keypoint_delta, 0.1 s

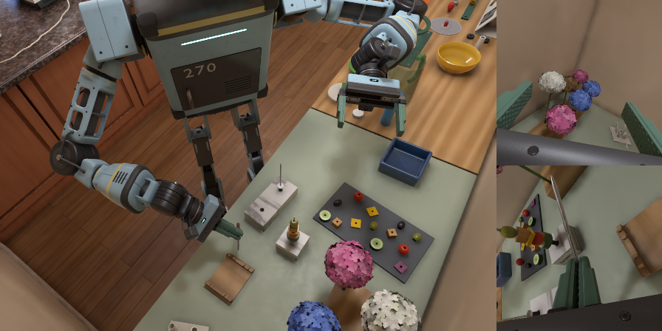R -92 866 416, 78 59 -21, -59 59 -56, 3. L 214 558 504, -19 7 -98, -98 -9 18, 110. Base. Camera 972, -6 80 59, 100 7 0

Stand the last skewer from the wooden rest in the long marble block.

R499505516508486503517480504 L500500500 B500500500
